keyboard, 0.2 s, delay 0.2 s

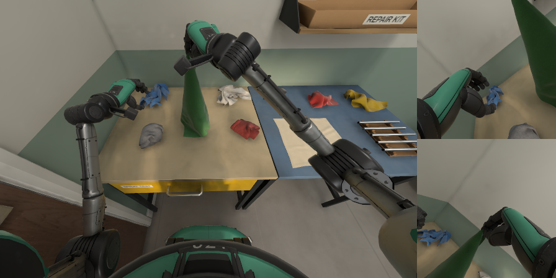R -52 179 461, -32 71 63, -32 -71 63, 0, tips 15 52 120, 21 57 126, 4 54 125, -13 49 122, -28 51 110. L -253 330 448, 10 81 58, -13 59 -80, 46, tips 15 -16 124, 21 -77 125, 4 -77 125, -13 -79 122, -28 -81 109. Base. Head 0 46. Camera 1300, 0 79 61, 100 0 0

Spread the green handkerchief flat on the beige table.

R> d1 r1 q2 L> d1 f1 s1
